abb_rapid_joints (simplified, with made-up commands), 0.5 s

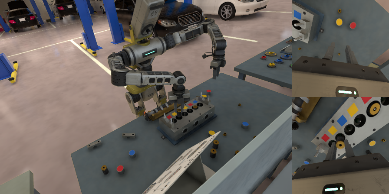R joints 98 23 -107 92 -82 76 -82, 455 -72 147, 0 0 -100, 51 86 0, 26. L joints 119 61 -123 108 -78 80 -124, 419 299 202, 0 0 -100, -24 97 0, 34. Torso joints 455. Base. Camera 975 -560 758, -72 39 -57, 56 82 -14
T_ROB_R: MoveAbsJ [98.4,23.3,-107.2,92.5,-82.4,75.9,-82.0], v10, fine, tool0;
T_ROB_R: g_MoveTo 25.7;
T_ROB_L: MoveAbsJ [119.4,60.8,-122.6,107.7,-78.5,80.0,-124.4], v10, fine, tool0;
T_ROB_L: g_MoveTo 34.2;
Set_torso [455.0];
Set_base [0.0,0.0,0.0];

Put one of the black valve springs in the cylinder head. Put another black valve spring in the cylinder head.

T_ROB_R: MoveAbsJ [97.6,22.8,-109.1,92.0,-83.1,73.7,-82.0], v20, fine, tool0;
T_ROB_R: g_MoveTo 0.2;
T_ROB_L: MoveAbsJ [119.3,60.8,-122.6,107.6,-78.5,79.9,-124.4], v10, fine, tool0;
